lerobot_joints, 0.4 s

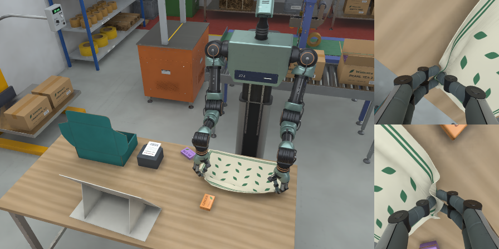R joints 20 -6 80 -5 -101 48, 526 -197 65, 0 0 -100, 68 -73 0, 0, tips 0 -9 147, 12 7 148, -12 8 147. L joints 23 -5 77 -5 -100 44, 540 200 66, 0 0 -100, -73 -69 0, 0, tips 0 9 146, 12 -4 147, -12 -3 148. Torso joints 811. Base. Camera 1631 103 1297, -74 -25 -62, -29 96 -4
{"right_j1.pos": 20.2, "right_j2.pos": -5.7, "right_j3.pos": 80.4, "right_j4.pos": -5.3, "right_j5.pos": -100.5, "right_j6.pos": 47.8, "right_grip.pos": 0, "right_thumb_x.pos": 0.0, "right_thumb_y.pos": -9.5, "right_thumb_z.pos": 146.7, "right_index_x.pos": 11.5, "right_index_y.pos": 7.2, "right_index_z.pos": 147.7, "right_middle_x.pos": -11.5, "right_middle_y.pos": 7.6, "right_middle_z.pos": 147.4, "left_j1.pos": 22.8, "left_j2.pos": -5.2, "left_j3.pos": 76.8, "left_j4.pos": -5.1, "left_j5.pos": -99.5, "left_j6.pos": 44.5, "left_grip.pos": 0, "left_thumb_x.pos": 0.0, "left_thumb_y.pos": 9.5, "left_thumb_z.pos": 146.2, "left_index_x.pos": 11.5, "left_index_y.pos": -3.5, "left_index_z.pos": 147.2, "left_middle_x.pos": -11.5, "left_middle_y.pos": -3.3, "left_middle_z.pos": 147.8, "t1.pos": 811.4, "forward.pos": 0.0, "left.pos": 0.0, "turn_left.pos": 0.0}

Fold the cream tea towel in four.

{"right_j1.pos": 8.7, "right_j2.pos": -4.6, "right_j3.pos": 98.0, "right_j4.pos": -0.6, "right_j5.pos": -97.0, "right_j6.pos": 30.8, "right_grip.pos": 0, "right_thumb_x.pos": 0.0, "right_thumb_y.pos": 6.1, "right_thumb_z.pos": 138.9, "right_index_x.pos": 11.5, "right_index_y.pos": -5.8, "right_index_z.pos": 141.8, "right_middle_x.pos": -11.5, "right_middle_y.pos": -4.0, "right_middle_z.pos": 141.7, "left_j1.pos": 11.3, "left_j2.pos": -2.8, "left_j3.pos": 94.9, "left_j4.pos": 2.2, "left_j5.pos": -96.8, "left_j6.pos": 27.0, "left_grip.pos": 0, "left_thumb_x.pos": 0.0, "left_thumb_y.pos": -4.9, "left_thumb_z.pos": 139.6, "left_index_x.pos": 11.5, "left_index_y.pos": 7.1, "left_index_z.pos": 141.8, "left_middle_x.pos": -11.5, "left_middle_y.pos": 9.1, "left_middle_z.pos": 142.3, "t1.pos": 811.4, "forward.pos": -0.1, "left.pos": -0.1, "turn_left.pos": 0.0}
